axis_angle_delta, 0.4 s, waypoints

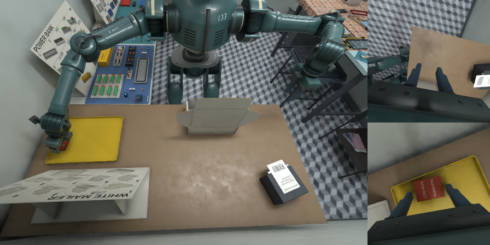R 495 -646 29, -7 -42 -90, -99 13 1, 84. L 371 362 201, 0 -2 -100, 100 -1 0, 38. Base. Camera 821 -134 726, -51 5 -86, 4 100 4

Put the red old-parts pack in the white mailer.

right position: 0.0 -0.4 -1.0; rotation: -0.08 -0.68 0.73 0.2
left position: 0.0 0.0 0.0
base: 0.0 0.0 0.0
